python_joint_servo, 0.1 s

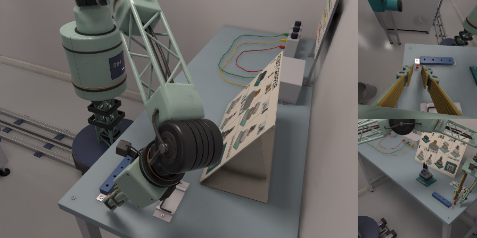R joints 43 72 45 -20 93 -32, 620 -709 47, -58 6 -81, 11 99 0, 30. Torso joints 159. Camera 928 -1038 629, -31 73 -61, 91 41 2
arm.servo_j([0.749, 1.259, 0.779, -0.355, 1.621, -0.562])
arm.gripper.move(0.030)
torso.move(0.159)

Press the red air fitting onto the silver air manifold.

arm.servo_j([0.754, 1.253, 0.806, -0.348, 1.589, -0.560])
